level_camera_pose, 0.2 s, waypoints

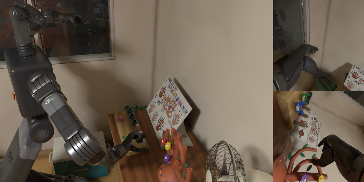R 57 817 928, 97 19 15, -9 -27 96, 35, tips 15 12 125, 15 81 126, 6 44 74, -10 41 64, -22 40 58. L -330 395 1535, 75 66 0, -28 32 -91, 96, tips 15 12 123, 21 -106 124, 4 -106 125, -13 -107 122, -28 -104 102. Base. Camera 971, 0 49 87, 100 -1 0
R514704482597519515491473596035t500500500i500500500m500500500r500500500l500500500 L417599634575566500472532409096t500500500i500500500m500500500r500500500l500500500 B500500500

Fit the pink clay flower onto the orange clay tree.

R508705495592533523483480597035i501500500r500499501l500500501 L417599634575566500472531409096
